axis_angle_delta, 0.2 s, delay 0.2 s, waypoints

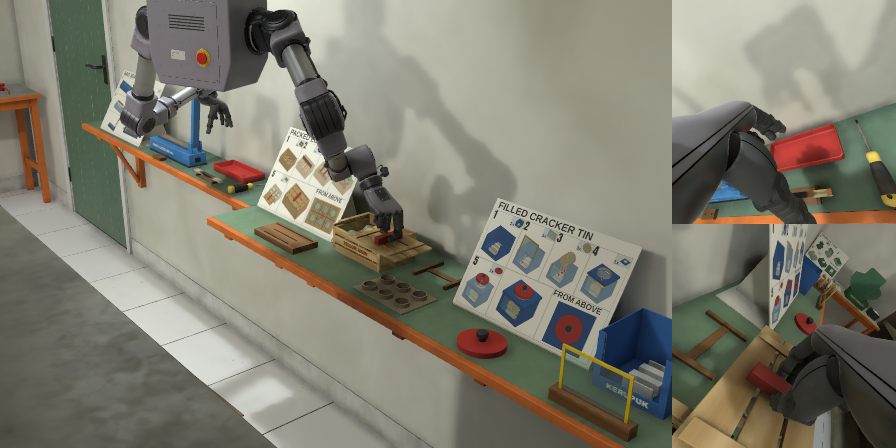R 85 -532 138, 0 -1 -100, -33 -94 1, 13, tips 15 33 124, 22 61 125, 5 60 125, -12 42 56, -28 39 52. L 487 385 228, 0 0 -100, -100 0 0, 96, tips 15 12 123, 26 -105 124, 5 -106 125, -16 -106 122, -40 -102 103. Base. Camera -1691 -1428 956, 80 48 -37, 52 -86 0

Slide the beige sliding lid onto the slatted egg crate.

right position: -0.8 11.0 0.0; rotation: 0.74 0.23 0.64 0.5; gripper: 0.0; thumb: 0.2 1.8 -0.7; index: -0.1 -1.0 -0.3; middle: 0.0 -1.0 -0.4; ring: 0.0 -0.1 0.0; little: 0.0 0.0 0.0
left position: 0.0 0.1 0.0; rotation: 1.00 -0.09 0.01 0.1
base: 0.0 0.0 0.0
